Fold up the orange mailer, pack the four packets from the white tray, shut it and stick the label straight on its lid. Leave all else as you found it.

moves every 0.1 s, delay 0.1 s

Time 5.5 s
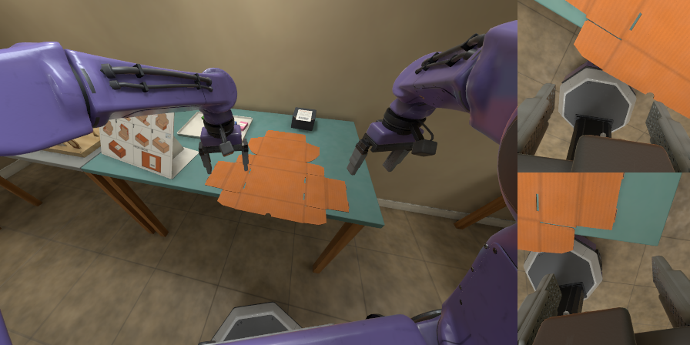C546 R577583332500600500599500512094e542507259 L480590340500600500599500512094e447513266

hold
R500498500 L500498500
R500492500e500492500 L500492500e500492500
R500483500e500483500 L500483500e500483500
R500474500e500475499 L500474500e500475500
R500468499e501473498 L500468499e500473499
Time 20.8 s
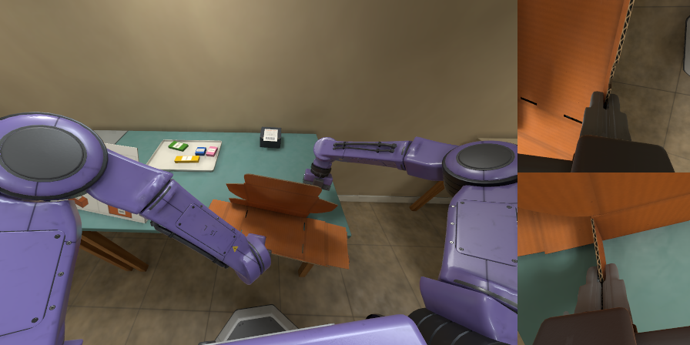C546 R551643348496597474401500517006e598551303 L502647304507588547484548414004e445535288

R483499510528477482500 L504505510525492495500e537518506
R487501503523484487500 L505505506521493496500e530523509
R491502498517491493500 L505505503516495497500e520527511
R499502499507501504500 L504503501508495497500e508519508
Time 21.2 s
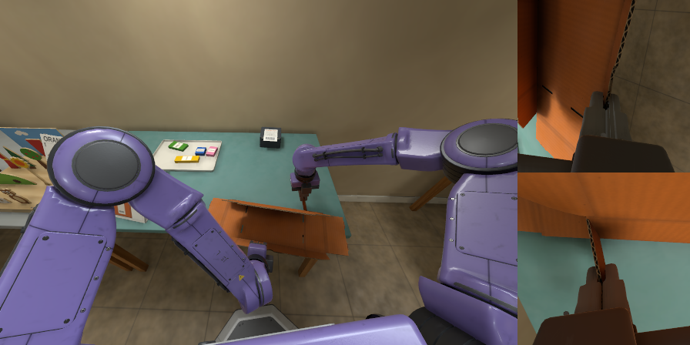C546 R546642351516599506401516496006e591543302 L503649305506573568491569428003e456541291

R506501502496511515500 L504501500501496498500e498510506
R513502506484522525500 L503499502491496499500
R517504509476530529500 L502497504483497500500
R516507509470534529500 L501495507476498500500
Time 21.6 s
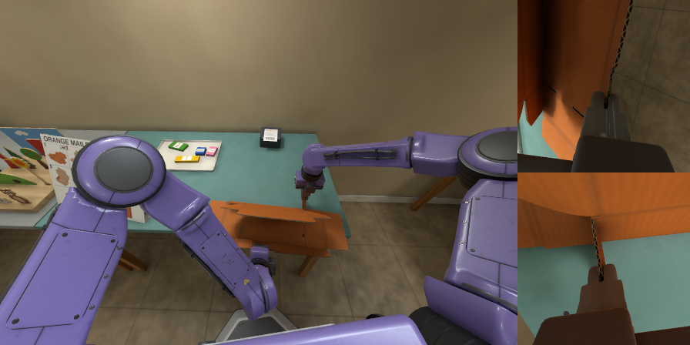C546 R549643353494600494401495515003e601549300 L504648305503576564493565424003e452543292

R515509508466534525500 L500494509471498500500e451499503
R510511507464527517500 L500494510468498500500e453507504
R506511508463518511500 L501495511466498500500e459516506
R501512508467509506500 L501497512468498500500e469522508
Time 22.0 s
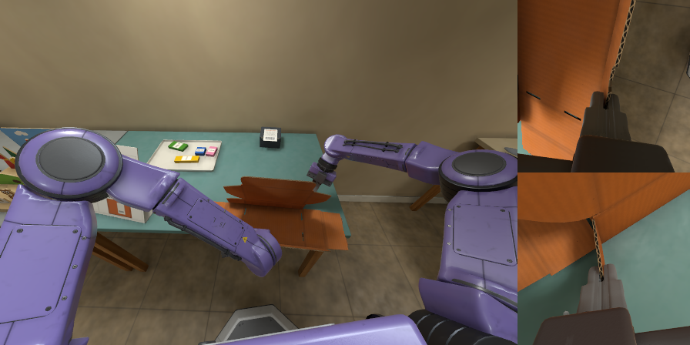C546 R554645356465586463416488553003e598562305 L504646308500594534492534406003e437543293

R499512509471504505500 L501500512471498500500
R499511506479500503500 L501502510477498499500
R499507503488499503500 L501503506486498499500
R499504500496499502519
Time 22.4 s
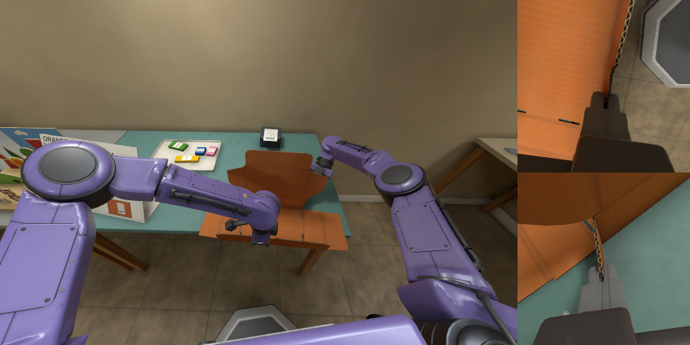C546 R555648358461570441418501557003e582580313 L504645311499600505492505400003e432550295

hold
R498503499500500501500
L499502499
R499495502
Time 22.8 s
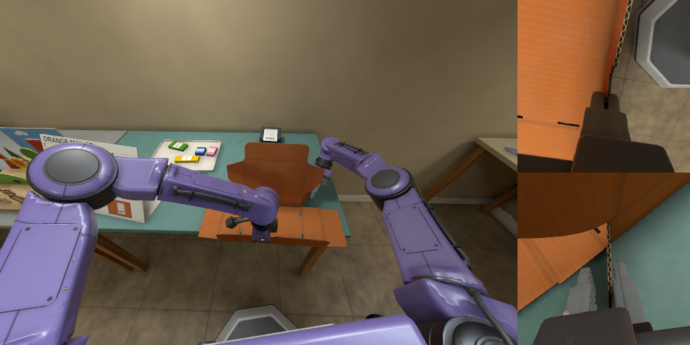C546 R554649358460570441418501557022e581581313 L504645312499600505494505400003e432551296

R501485502
R502475503
R502470503
R501474503
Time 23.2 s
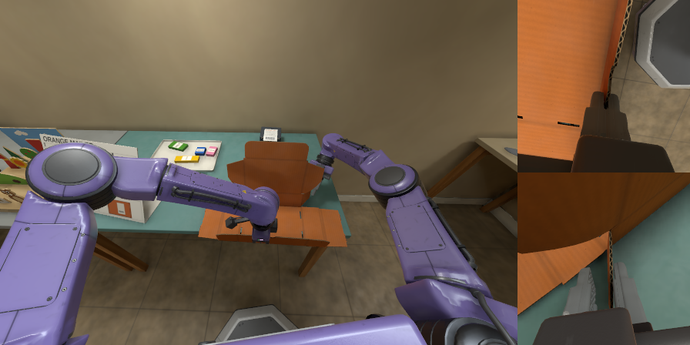C546 R555642359460570441418501557022e583576313 L504645312499600505494505400003e432551296

R501484502
R500493501
hold
hold
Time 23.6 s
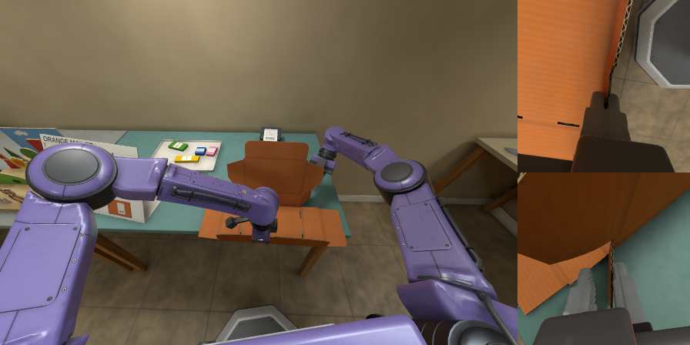C546 R555638360460570441418501557022e583574313 L504645312499600505494505400003e432551296

hold
R507496495498512491500
R514492491496524483500
R521488487494534478500
R522488486494536478504
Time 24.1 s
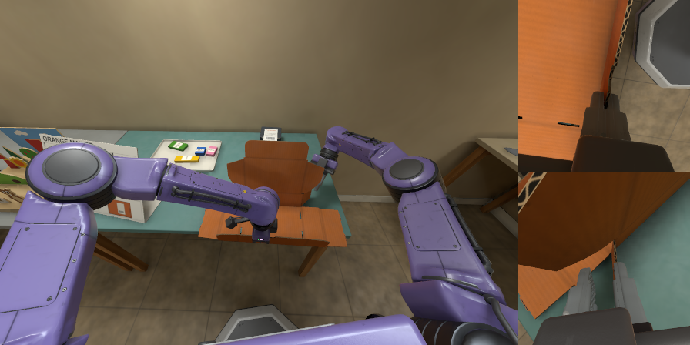C546 R558637358459573446429512569022e592565309 L504645312499600505494505400003e432551295

R522488486494537479500
R521488487493538480500e534468469
R522487487493539481500
R522487487493539483500
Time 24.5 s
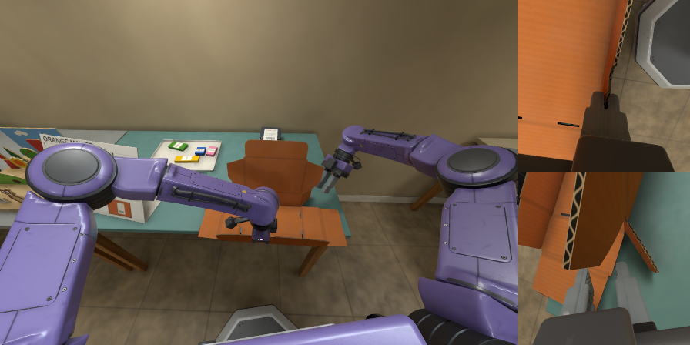C546 R565632353457580459472531591026e605553299 L504645312499600505494505400003e432551296

R522487487493539484500
R521487487493540486503
R521487486493540487500
R520487485493541489500
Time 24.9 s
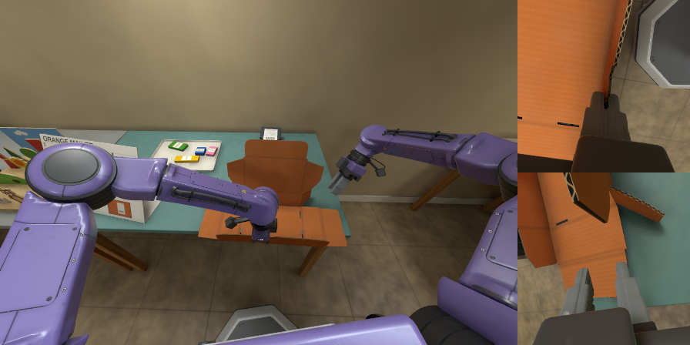C546 R573628349456586474524539589029e613544286 L504645312499600505494505400003e432551296

R517488482494541490500
R510490478497538490500
R488496468504523488500
R465503459511503486504
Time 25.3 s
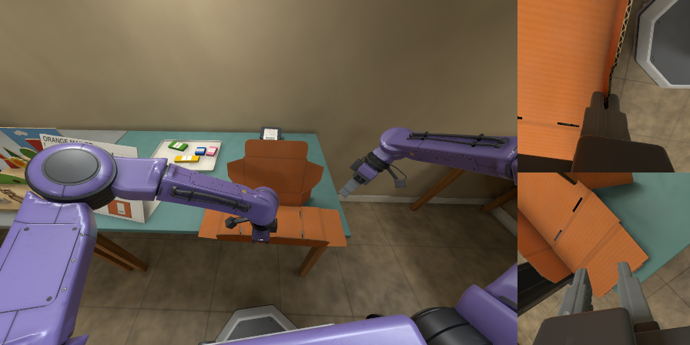C546 R578624342459591490567537564029e616534272 L504645312499600505494505400003e432551296

R445510455515483484500e476462483
R436514455515471483500e465465499
R433515457514464483500
R433516458512462483500
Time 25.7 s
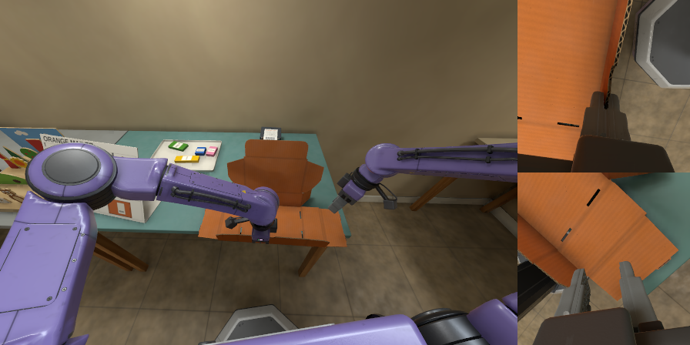C546 R561627327478597501559512580033e604521270 L504646312499600505494505400003e432551296

R434517459509462483500
R437520461507464483500
R452529470504472487500
R469537482502482492491
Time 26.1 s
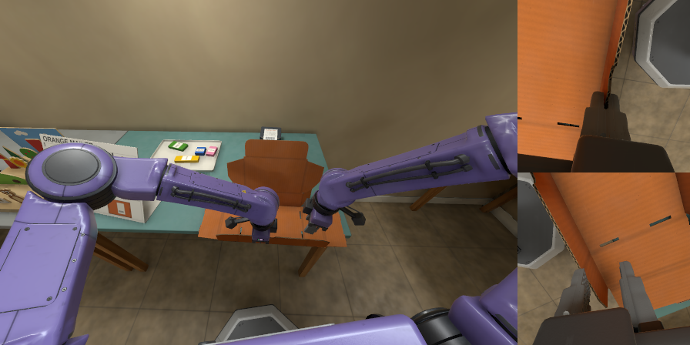C546 R539633313497600507519493598033e576512277 L504645312499600504494504400003e432551296

R486537493
R494530499
R498518501499499501500
R499508500500499501476
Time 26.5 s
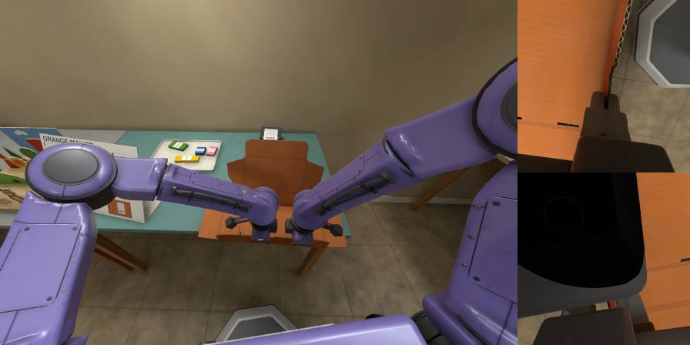C546 R533645310501600508508492599024e561515284 L504646311499600504494504400003e432551295

L500501500499501499500
hold
hold
R500500501
